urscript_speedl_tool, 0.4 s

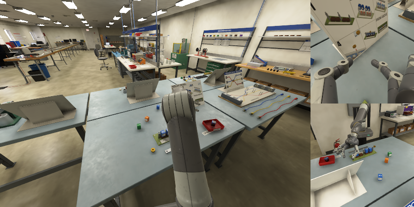R 277 544 826, 27 65 71, 93 0 -36, 52, tips 0 -39 176, 30 125 157, 0 37 178, -30 124 157. Base. Camera 696, 0 54 84, 100 0 0

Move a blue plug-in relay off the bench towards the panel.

speedl(in_tool([0.022, -0.257, 0.026, 0.13, 0.05, -0.11]), a=5)
rq_move(168)
set_thumb([0.000, 0.000, 0.000])
set_index([0.000, 0.000, 0.000])
set_middle([0.000, 0.000, 0.000])
set_ring([0.000, 0.000, 0.000])
set_base([0.000, 0.000, 0.000])
